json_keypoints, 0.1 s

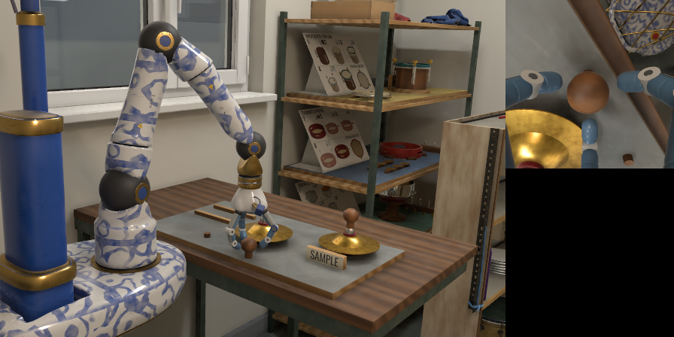R 341 -130 914, -1 0 -100, -45 89 0, 58, tips 0 -37 139, 32 19 139, -32 19 138. Base. Camera -712 -1019 1433, 75 62 -23, 65 -76 3
{"arm": {"points": [341.7, -129.5, 1034.3, 358.3, -164.8, 914.4, 323.1, -95.2, 914.4], "thumb": [0.0, -37.2, 138.8], "index": [32.0, 18.6, 138.5], "middle": [-31.9, 18.5, 138.3]}, "base": [0.0, 0.0, 0.000]}

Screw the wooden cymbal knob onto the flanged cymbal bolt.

{"arm": {"points": [340.7, -130.2, 1024.0, 358.4, -165.4, 904.1, 322.6, -95.9, 903.9], "thumb": [0.0, -37.1, 138.9], "index": [32.2, 18.7, 138.6], "middle": [-32.1, 18.7, 138.4]}}
